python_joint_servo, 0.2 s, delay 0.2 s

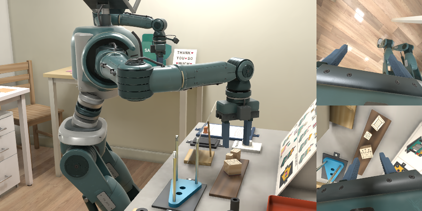R joints 84 80 -83 104 -91 91 -79, 407 -430 102, 1 0 -100, 98 21 1, 54. L joints 37 117 -31 132 112 -82 25, 262 403 185, 0 0 -100, 0 -100 0, 110. Torso joints 384. Base. Camera 102 -1405 473, 8 96 -25, 100 -8 0
right.servo_j([1.465, 1.399, -1.447, 1.810, -1.588, 1.587, -1.377])
right.gripper.move(0.054)
left.servo_j([0.647, 2.047, -0.547, 2.296, 1.953, -1.437, 0.428])
left.gripper.move(0.110)
torso.move(0.384)
base.move(0.000, 0.000, 0.000)

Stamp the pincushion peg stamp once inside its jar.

right.servo_j([1.432, 1.427, -1.463, 1.819, -1.598, 1.547, -1.360])
left.servo_j([0.646, 2.046, -0.546, 2.296, 1.952, -1.437, 0.429])
